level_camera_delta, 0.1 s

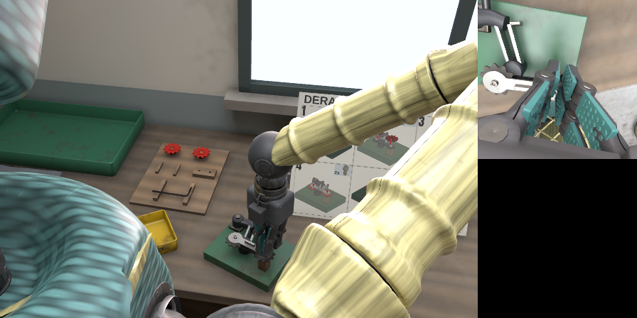R 56 803 730, 1 100 -1, 74 -1 -67, 7. Camera 897, -1 62 78, 100 1 0

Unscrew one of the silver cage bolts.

R495501503500452501493
